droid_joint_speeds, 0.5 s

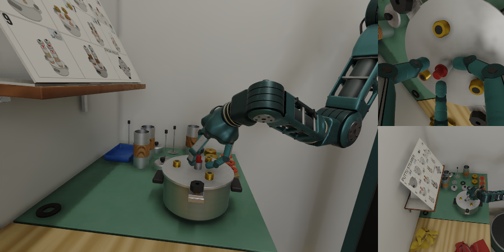R joints -28 21 89 -66 -97 -94, 549 68 137, 37 -29 -88, -27 88 -40, 40, tips 0 -28 152, 25 14 153, -25 14 153. Torso joints 726. Base. Camera 576 568 341, 2 -97 -22, -100 -4 7

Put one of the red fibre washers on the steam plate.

[-0.04, 0.02, 0.16, -0.04, -0.10, -0.15, 0.73, 0.000, 0.000, 0.000, 0.000, 0.000, 0.000, 0.000, 0.000, 0.000, 0.000, 0.000, 0.000, 0.000]
